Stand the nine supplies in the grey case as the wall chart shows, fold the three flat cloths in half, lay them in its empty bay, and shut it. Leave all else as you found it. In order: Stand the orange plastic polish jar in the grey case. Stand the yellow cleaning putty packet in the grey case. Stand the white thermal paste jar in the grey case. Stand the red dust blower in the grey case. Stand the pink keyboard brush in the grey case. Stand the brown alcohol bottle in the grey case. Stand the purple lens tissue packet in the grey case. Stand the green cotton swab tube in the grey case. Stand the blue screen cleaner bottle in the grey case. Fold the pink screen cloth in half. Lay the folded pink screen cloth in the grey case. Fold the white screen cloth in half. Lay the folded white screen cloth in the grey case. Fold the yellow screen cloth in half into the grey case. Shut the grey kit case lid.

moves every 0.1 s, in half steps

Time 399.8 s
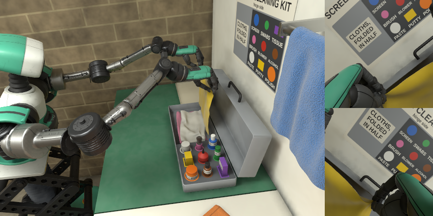C534 R537613445548587506586451517000t517537624i521551625m508548626r487547621l473549609e440599373 L534612496550587501413549502000t516464623i522452625m504456624r488453622l472451610e412613513

R482520498 L493528498501500502500e499514513
R478516500500498504500 L489524500499500503500
R478516498500500504500 L485522500500500504500
R478516498500500506500 L480518499498500505500
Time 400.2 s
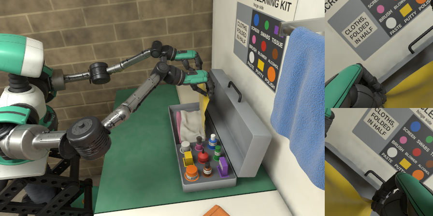C534 R534617445546589506587454517000t517537624i521551625m508548626r487547621l473549609e439601370 L532618496548588501412548502000t516464623i522452625m504456624r488453622l472451610e410616516

R478516498500500506500 L478518498498500507500
R480516497500500504500 L476518499
R480516497500500504500 L478518498500500504500
R478518498500500504500 L478520500500500506500
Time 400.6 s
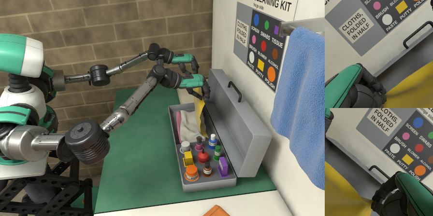C534 R529621445543590506589457517000t517537624i521551625m508548626r487547621l473549609e439602368 L527622496545589501411545502000t516464623i522452625m504456624r488453622l472451610e409621520

R478518498500500504500 L478518498500500506500
R480518497498500505500 L478518498500500504500
R480518499498500507500 L478518498500500504500
R480518499500500506500 L478520498498500507500
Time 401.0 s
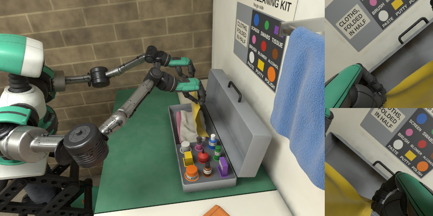C534 R525625444539592505590461517000t517537624i521551626m508548626r487547621l473549609e438603366 L523626495541591501409541502000t516464623i522452625m504456624r488453622l472451610e407625523

R480518499500500506500 L478520498498500507500
R480518497500500504500 L477520496500502506500
R478518498500500504500 L478520498500500506500
R480518497498500505500 L478518500500500506500
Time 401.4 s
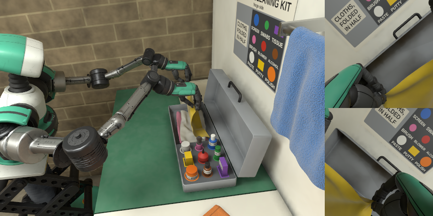C534 R520629444536593505592464517000t517537624i521551626m508548626r487547621l473549609e438604363 L518630495537593501407537502000t516464623i522452625m504456624r488453622l472451610e405628525

R480518499498500507500 L478518498498500507500
R480518499500500506500 L478520498
R480520497500500506500 L478520498500500504500
R480520497500500506500 L478520498500500506500
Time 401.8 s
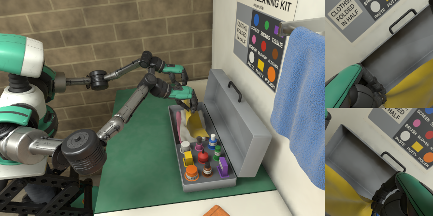C534 R516633444532595505593468517000t517537624i521551626m508548626r487547621l473549609e437605362 L513635495534594500406534501000t516464623i522452625m504456624r488453622l472451610e403631528

R478518500498498505500i498481491 L480518497498500507500
R480518497498500505500 L480520499498500507500
R480518497500500506500 L478520498500500506500
R480518499500500506500 L478518498500500506500
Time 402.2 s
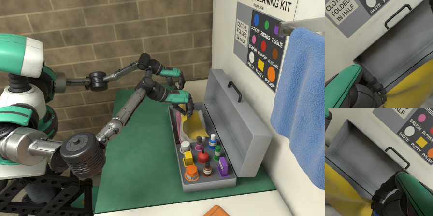C534 R512637443528596505594471517000t517537624i522551626m508548626r487547621l473549609e437606360 L509639494529596500404529501000t516464623i522452625m504456624r488453622l472451610e401634529

R480518499500500506500 L480518497498500507500
R482516498500500504500 L482516498498500507500
R485514500500500504500 L483516500
R489510500 L487512499501500504500e494500511
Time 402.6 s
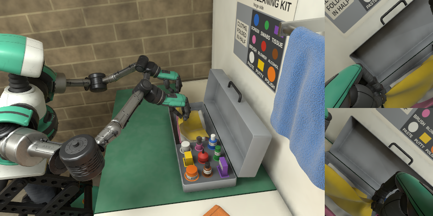C534 R508641443525597505595475517000t517537624i522551626m508548626r487547621l473549609e436607359 L505642494526597499403526501000t516464623i522452625m504456624r488453622l472451610e399636531

R491508499499500503500 L491508499
L496502500
L497500499498502501500
hold
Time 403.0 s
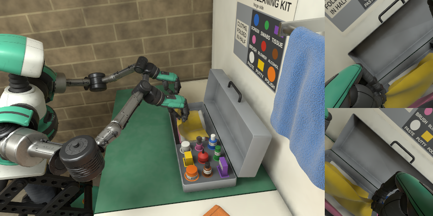C534 R507642443524597504595476517000t517537624i522551626m508548626r487547621l473549609e436607359 L503644494524597499403524502000t516464623i522452625m504456624r488453622l472451610e399636532

L500498500500500500500
hold
hold
hold
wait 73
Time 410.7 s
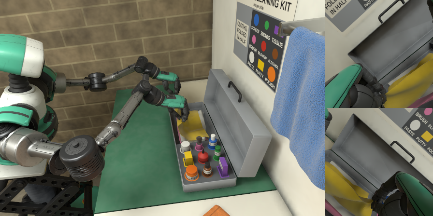C534 R507642443524597504595476517000t517537624i522551626m508548626r487547621l473549609e436607359 L503644494524597499403524502000t516464623i522452625m504456624r488453622l472451610e399635532

R498502501 L498504501
R497508499 L499508503
R496514500 L501514502
R496518501 L501518502
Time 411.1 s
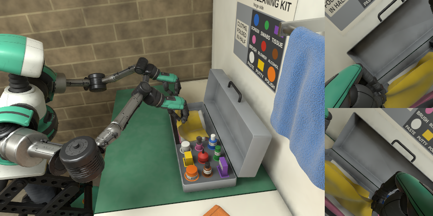C534 R507644443524597504595476517000t517537624i522551626m508548626r487547621l473549609e436608359 L504646494524597499403524502000t516464623i522452625m504456624r488453622l472451610e398636532

R499522503 L505522502
R501526502501500497500 L508522503499500498500
R505528502 L514522503
R509528501501500497500 L517522504500500496500
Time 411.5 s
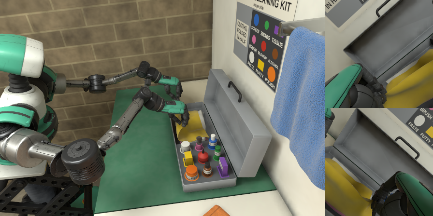C534 R507649444525597505595475517000t517537624i522551626m508548626r487547621l473549609e436610359 L506650495525597499403525502000t516464623i522452625m504456624r488453622l472451610e398638532

R512524502500500496500 L519520503
R514524503500500496500 L519520503500500496500
R517520504500500496500 L522516502500500496500
R519520503500500496500 L522516502500500496500
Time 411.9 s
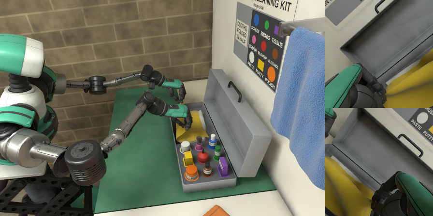C534 R511654444528596505594472517000t517537624i522551626m508548626r487547621l473549609e437612360 L510654495528596499404528502000t516464623i522452625m504456624r488453622l472451610e398639530

R520518503500500494500 L522514502502500493500
R522516502500500494500 L523514504
R522516502502500495500 L523514504500500494500
R522516502502500495500 L523512504500500494500
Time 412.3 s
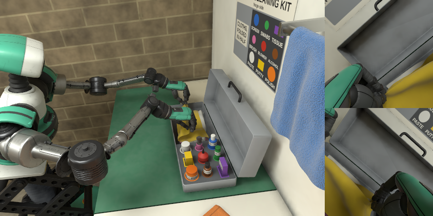C534 R516658445531595505593468517000t517537624i522551626m508548626r487547621l473549609e437614362 L515658496532595500405532502000t516464623i522452625m504456624r488453622l472451610e400639527

R522516502500500494500 L523514504500500494500
R524514501500500494500 L525512503500500496500
R524512501500500494500 L525512503502500493500
R526512500502500493500 L525510503
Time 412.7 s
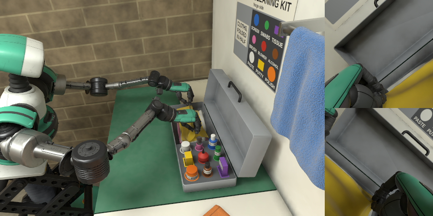C534 R521661445535593505592464517000t517537624i522551626m508548626r487547621l473549609e438616364 L521660497536593500407536502000t516464623i522452625m504456624r488453622l472451610e401639524

R525512503502500493500 L524512501500500494500
R525512503 L524510501500500494500
R522508502500500496500 L520510503500498494500
R520506501500500496500 L518508502500498496500
